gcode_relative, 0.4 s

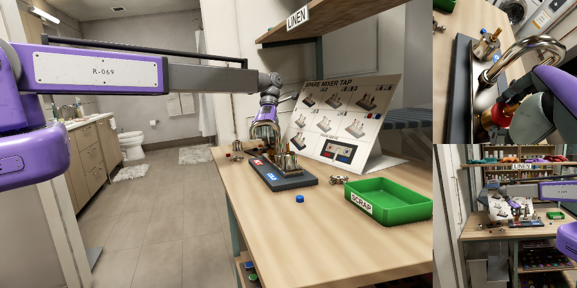R 744 19 80, 0 0 -100, -83 -56 0, 31, tips 15 23 122, 24 69 123, 6 69 123, -9 31 78, -18 32 70. Base. Camera 180 -667 304, 45 87 -22, 87 -48 -13

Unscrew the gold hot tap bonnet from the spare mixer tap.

G91 G1 X0.0 Y-0.1 Z0.7 A0.0 B0.0 C0.0 S13.4
M100 (thumb) 1.0 12.3 -4.0
M100 (index) -0.5 -6.0 -1.0
M100 (middle) -1.0 -6.0 -1.4
M100 (ring) 0.2 -1.7 -5.5
M100 (little) 2.1 -1.2 -6.2
